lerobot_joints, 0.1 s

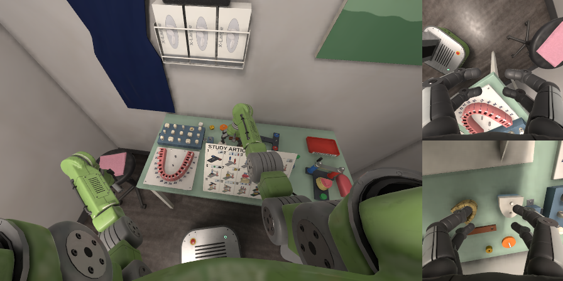R joints 2 18 41 28 38 -103 -40, 605 -192 903, 2 10 -99, 34 93 10, 72, tips 18 -44 147, 18 44 147, -18 44 147, -18 -44 147. L joints 36 -22 64 56 138 122 -41, 392 425 926, 0 0 -100, 80 60 0, 37, tips 18 26 130, 18 -26 131, -18 -26 130, -18 26 130. Torso joints 840. Base. Head -7 56. Camera 105 -8 1675, 56 -7 -83, -12 -99 0
{"right_j1.pos": 2.1, "right_j2.pos": 17.9, "right_j3.pos": 40.7, "right_j4.pos": 27.9, "right_j5.pos": 37.8, "right_j6.pos": -102.7, "right_j7.pos": -40.4, "right_grip.pos": 57, "right_thumb_x.pos": 18.2, "right_thumb_y.pos": -44.2, "right_thumb_z.pos": 146.5, "right_index_x.pos": 18.4, "right_index_y.pos": 43.8, "right_index_z.pos": 146.5, "right_middle_x.pos": -18.4, "right_middle_y.pos": 43.9, "right_middle_z.pos": 146.5, "right_ring_x.pos": -18.4, "right_ring_y.pos": -44.1, "right_ring_z.pos": 146.5, "left_j1.pos": 36.1, "left_j2.pos": -22.0, "left_j3.pos": 64.2, "left_j4.pos": 56.3, "left_j5.pos": 138.0, "left_j6.pos": 121.6, "left_j7.pos": -40.8, "left_grip.pos": 29, "left_thumb_x.pos": 18.2, "left_thumb_y.pos": 26.4, "left_thumb_z.pos": 130.2, "left_index_x.pos": 18.4, "left_index_y.pos": -26.2, "left_index_z.pos": 130.5, "left_middle_x.pos": -18.4, "left_middle_y.pos": -25.8, "left_middle_z.pos": 130.3, "left_ring_x.pos": -18.4, "left_ring_y.pos": 25.7, "left_ring_z.pos": 130.4, "t1.pos": 840.0, "forward.pos": 0.0, "left.pos": 0.0, "turn_left.pos": 0.0, "pan.pos": -6.9, "tilt.pos": 55.7}

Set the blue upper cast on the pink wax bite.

{"right_j1.pos": -1.5, "right_j2.pos": 24.2, "right_j3.pos": 33.8, "right_j4.pos": 24.9, "right_j5.pos": 35.7, "right_j6.pos": -96.2, "right_j7.pos": -40.2, "right_grip.pos": 57, "right_thumb_x.pos": 18.3, "right_thumb_y.pos": -44.3, "right_thumb_z.pos": 146.5, "right_index_x.pos": 18.4, "right_index_y.pos": 44.1, "right_index_z.pos": 146.5, "right_middle_x.pos": -18.4, "right_middle_y.pos": 44.5, "right_middle_z.pos": 146.5, "right_ring_x.pos": -18.4, "right_ring_y.pos": -44.4, "right_ring_z.pos": 146.5, "left_j1.pos": 36.2, "left_j2.pos": -22.1, "left_j3.pos": 64.2, "left_j4.pos": 56.4, "left_j5.pos": 138.0, "left_j6.pos": 121.7, "left_j7.pos": -40.9, "left_grip.pos": 29, "left_thumb_x.pos": 18.2, "left_thumb_y.pos": 25.6, "left_thumb_z.pos": 129.4, "left_index_x.pos": 18.4, "left_index_y.pos": -25.7, "left_index_z.pos": 129.9, "left_middle_x.pos": -18.4, "left_middle_y.pos": -25.3, "left_middle_z.pos": 130.0, "left_ring_x.pos": -18.4, "left_ring_y.pos": 25.9, "left_ring_z.pos": 130.4, "t1.pos": 840.0, "forward.pos": -0.1, "left.pos": 0.1, "turn_left.pos": 0.0, "pan.pos": -6.8, "tilt.pos": 55.7}
